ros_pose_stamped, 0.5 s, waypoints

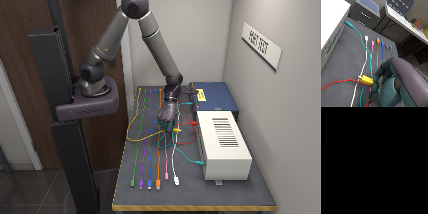R 359 -215 62, 3 -3 -100, -57 -82 1, 0, tips 17 37 106, 19 52 108, 7 45 63, -10 43 56, -22 41 51. Base. Camera 104 -1018 710, 21 82 -52, 97 -26 -1
pose: {position: {x: 0.3593, y: -0.2150, z: 0.0622}, orientation: {x: 0.955, y: -0.296, z: 0.019, w: 0.009}}
gripper: {position: 0.0000}
thumb: {thumb_x: 0.0168, thumb_y: 0.0369, thumb_z: 0.1060}
index: {index_x: 0.0190, index_y: 0.0519, index_z: 0.1082}
middle: {middle_x: 0.0066, middle_y: 0.0451, middle_z: 0.0625}
ring: {ring_x: -0.0099, ring_y: 0.0426, ring_z: 0.0559}
little: {little_x: -0.0216, little_y: 0.0414, little_z: 0.0512}
base: {forward: 0.0000, left: 0.0000, turn_left: 0.000}

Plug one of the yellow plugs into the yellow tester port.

pose: {position: {x: 0.4246, y: -0.1952, z: 0.0502}, orientation: {x: 0.980, y: -0.197, z: 0.025, w: 0.009}}
gripper: {position: 0.0008}
thumb: {thumb_x: 0.0176, thumb_y: 0.0415, thumb_z: 0.1036}
index: {index_x: 0.0198, index_y: 0.0469, index_z: 0.1055}
middle: {middle_x: 0.0066, middle_y: 0.0443, middle_z: 0.0634}
ring: {ring_x: -0.0102, ring_y: 0.0424, ring_z: 0.0559}
little: {little_x: -0.0210, little_y: 0.0406, little_z: 0.0520}
base: {forward: 0.0001, left: 0.0000, turn_left: 0.000}
